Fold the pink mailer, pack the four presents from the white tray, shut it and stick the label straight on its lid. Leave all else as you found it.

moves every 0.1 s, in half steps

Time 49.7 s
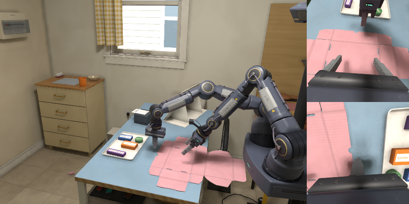C520 R502682568498600500404498529000e575597585 L543674552441579518528500596099e622563530

hold
hold
R502520495 L500538496
R501538493 L499574494
R504542494 L499578494
R505526498 L501552497
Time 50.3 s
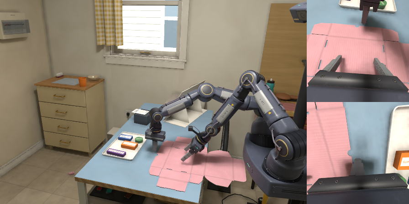C520 R502688567498600500404498529000e574600584 L542685551441579517528500596099e616570533

R507512497 L503530497
L504516498
L504518498
hold
hold
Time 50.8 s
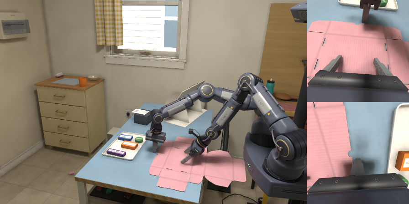C520 R502689567497600501404497529000e574601584 L542687551440578518528500596099e615573535

R509506496 L503516497
R516506493
R521506493 L503514497
R519506494
R515500493499500494500
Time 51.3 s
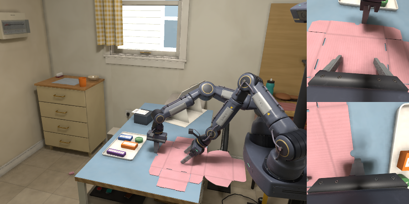C520 R504689567497600501404497528000e575598585 L542687551440578518528500596099e615573534

R513492494499500492500
R513482494498500490500
R515472493498500490500
R518468492497498488500
R520466491496498486500
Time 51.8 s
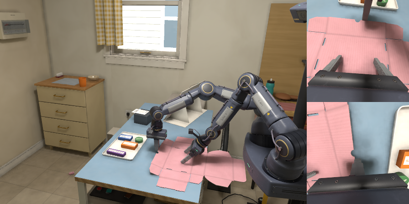C520 R505684567503600499404503528000e574598584 L543687551440578518529500596099e615572534

R526468488495500485500
R532470488494500483500
R545478484494500483500
R557486481495500480500
R564494477495498480500
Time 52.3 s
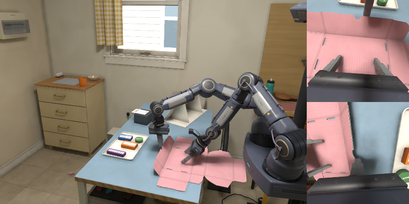C520 R512677564514599496405515528000e576594585 L543687551440578518528500596099e615572534

R500500500501500502500 L500500500500500500500
R471498509
L499500498
hold
hold
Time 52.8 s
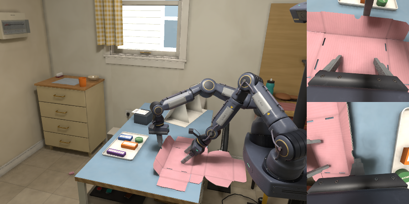C520 R510677565511599497405512529000e576594585 L543687552440578518529500596099e615572534

hold
Le487500495
Le477494488
Le470492483
Le467492480
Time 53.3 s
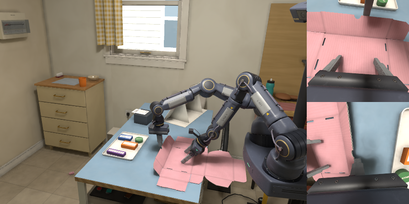C520 R510677565511599496405512529000e576593585 L543687551440578518528500596099e612571532

Le462492475
Le456492471
Le452492467
hold
hold
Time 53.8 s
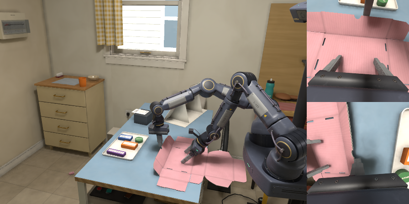C520 R510677565511599496405512529000e576593585 L543687551440578518528500596099e603568526

hold
L504508498
L504516498499502498500
hold
hold
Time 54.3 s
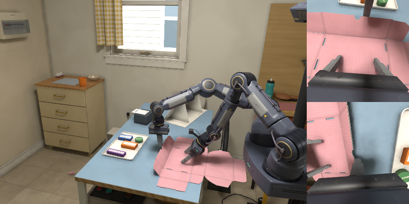C520 R510677565511599496405512529000e576593585 L543687551440578518529500596099e603569526

hold
R520504491499500492500
R539506485496500486500 L504514498
R555504480494500483500
R557500481495500485500
R558500483496500486500
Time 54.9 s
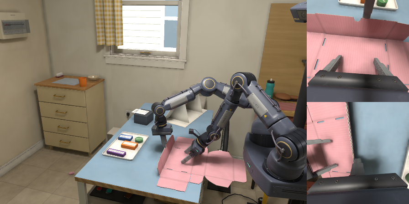C520 R518677562520598494406521528000e577592586 L543687551440578518529500596099e603569526

R560508482497500488500
R556518483
R548526485
R539530489499500498500
R529530491
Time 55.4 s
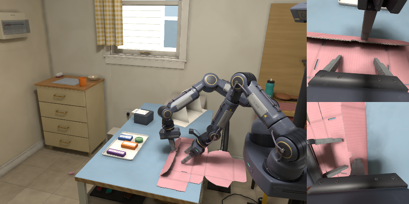C520 R529681559524597492407525528000e579587590 L543687551440578518529500596099e603569526

R525530493
R525536493
R524540494
R522542495
R519542494
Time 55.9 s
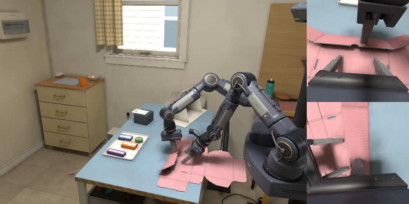C520 R531683558523597492407525528000e579587590 L543687551440578518529500596099e602569526

hold
hold
hold
R515534495
hold
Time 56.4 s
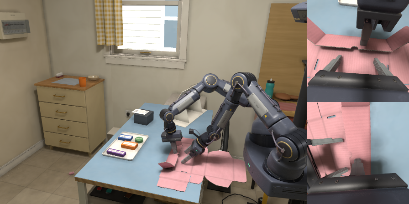C520 R532684558524597492407526528000e579588590 L543687551440578518529500596099e602569526

hold
hold
hold
hold
hold
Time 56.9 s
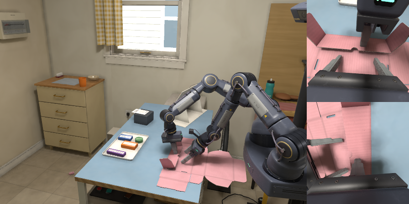C520 R532685558524597492407526528000e579588590 L543687551440578518529500596099e603569526

R508470507
R509420520499500498500
R526392532494504496500
R551402536488512492500e555438559 L504512498499502494500
R580432536474528486500e567454586 L504498498503502481500
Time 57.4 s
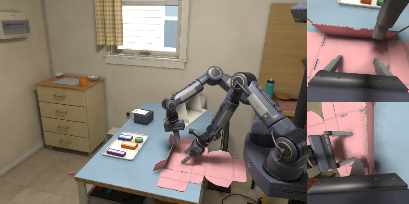C520 R536670562526596489409528529000e587577597 L543687551440578518529500596099e603569526

R600464532461542478500 L504486498503502468500
R614482534455548474500 L504484498502502462500
R623486534455546474540 L503488501498502466500
R624488536456546476540 L503498501492502468500e539532548
R623490534456548476540 L501502502488502468500
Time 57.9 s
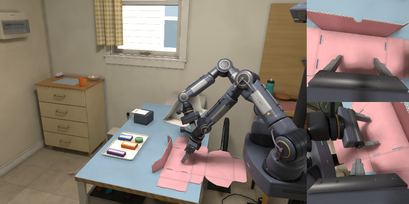C520 R566662572531577444433559545003e610571621 L543685552465592517529493596099e609569529

R615494531454548475540 L502504499486502469500
R609502528450550472527 L500506496486502469500
R600518523449554470500 L500506496486502469500
R585534514449554470500 L501506497486502469500
R570548505447556471500 L503506497485500467500
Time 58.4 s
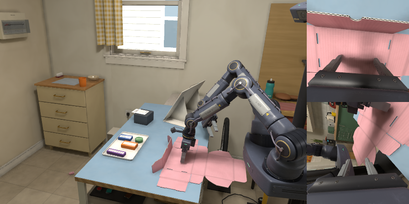C520 R591664578513544411466586537044e634579639 L543686552489599506529497596099e607578534

R550558499450554472500 L503506497485500467500e460550503
R539574498453548473500 L501508497488500468500
R528588498459542477500 L502512499490500467500
R517584499471530485500 L502518499491500467500
R508566499484518490500 L503524497493500470500
